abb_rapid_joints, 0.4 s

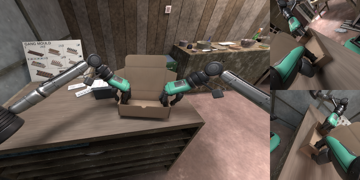R joints 65 49 -53 100 103 -73 -49, 484 -105 70, 3 12 -99, 1 99 12, 5, tips 15 37 123, 25 56 126, 7 57 125, -10 43 56, -22 42 50. L joints 69 45 -55 97 97 -80 -45, 489 109 69, 0 1 -100, 0 100 1, 5, tips 16 -29 123, 25 -49 126, 6 -50 125, -10 -43 56, -22 -42 51. Torso joints 239. Base. Head 6 32. Camera 146 11 422, 77 8 -63, 10 -100 -1
T_ROB_R: MoveAbsJ [65.1,49.2,-53.1,99.8,103.0,-72.7,-49.4], vmax, fine, tool0;
T_ROB_R: g_MoveTo 4.6;
T_ROB_R: Set_thumb [15.5,37.1,123.1];
T_ROB_R: Set_index [25.0,56.2,126.3];
T_ROB_R: Set_middle [6.6,57.1,125.5];
T_ROB_R: Set_ring [-9.9,43.3,55.6];
T_ROB_R: Set_little [-21.9,41.6,50.5];
T_ROB_L: MoveAbsJ [69.5,44.6,-55.4,96.8,97.3,-79.7,-45.0], vmax, fine, tool0;
T_ROB_L: g_MoveTo 5.3;
T_ROB_L: Set_thumb [16.1,-29.4,122.8];
T_ROB_L: Set_index [25.1,-49.5,125.5];
T_ROB_L: Set_middle [6.3,-49.8,125.0];
T_ROB_L: Set_ring [-10.1,-42.7,56.0];
T_ROB_L: Set_little [-21.8,-42.1,50.6];
Set_torso [239.5];
Set_base [0.0,0.0,0.0];
Set_head [5.7,31.6];

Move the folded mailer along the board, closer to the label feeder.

T_ROB_R: MoveAbsJ [64.9,49.7,-52.9,99.7,103.2,-72.9,-49.9], vmax, fine, tool0;
T_ROB_R: g_MoveTo 0.0;
T_ROB_R: Set_thumb [16.3,46.4,120.1];
T_ROB_R: Set_index [22.2,45.4,122.3];
T_ROB_R: Set_middle [5.8,48.8,121.7];
T_ROB_R: Set_ring [-10.0,43.4,55.5];
T_ROB_R: Set_little [-21.5,41.6,50.5];
T_ROB_L: MoveAbsJ [69.6,44.5,-55.5,96.7,97.1,-79.9,-44.8], vmax, fine, tool0;
T_ROB_L: g_MoveTo 0.0;
T_ROB_L: Set_thumb [18.1,-36.4,120.8];
T_ROB_L: Set_index [21.4,-40.2,122.2];
T_ROB_L: Set_middle [5.3,-42.8,121.0];
T_ROB_L: Set_ring [-10.6,-42.2,56.6];
T_ROB_L: Set_little [-21.2,-41.2,51.3];
Set_base [11.3,68.0,-5.3];
Set_head [5.6,31.6];
